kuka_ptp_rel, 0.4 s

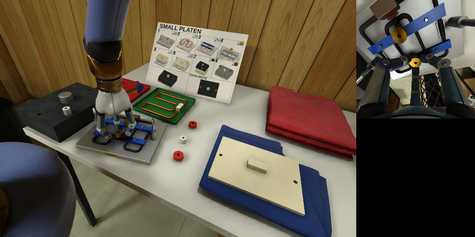R joints 36 48 50 128 -67 38 -161, 412 40 50, 0 0 -100, -70 -71 0, 19, tips 0 -17 146, 14 10 147, -16 9 146. Torso joints 578. Camera 109 -271 416, 74 30 -60, 42 -90 7

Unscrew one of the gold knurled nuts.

PTP_REL {A1 -0.05, A2 -0.08, A3 -0.04, A4 0.04, A5 0.05, A6 -0.05, A7 0.00}
GRIP(24.7)
SET_thumb({thumb_x 0.0, thumb_y -15.6, thumb_z 5.9})
SET_index({index_x 14.9, index_y 12.8, index_z 8.0})
SET_middle({middle_x -16.8, middle_y 10.6, middle_z 7.9})
